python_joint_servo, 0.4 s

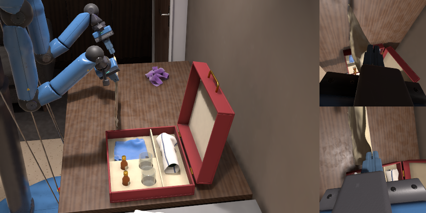R joints -11 -7 134 26 -95 -76, 428 -50 299, 37 51 -77, 90 -1 43, 2. L joints 19 -4 136 27 -111 81, 430 234 306, 40 -31 -86, 90 -1 43, 1. Torso joints 813. Base. Camera 359 -1693 1172, 14 84 -53, 99 -16 1
right.servo_j([-0.193, -0.121, 2.332, 0.445, -1.661, -1.327])
right.gripper.move(0.002)
left.servo_j([0.325, -0.064, 2.369, 0.474, -1.945, 1.422])
left.gripper.move(0.001)
torso.move(0.813)
base.move(0.000, 0.000, 0.000)

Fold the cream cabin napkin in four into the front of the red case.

right.servo_j([-0.163, -0.063, 2.420, 0.458, -1.694, -1.356])
right.gripper.move(0.004)
left.servo_j([0.315, -0.002, 2.453, 0.519, -1.953, 1.477])
left.gripper.move(0.000)
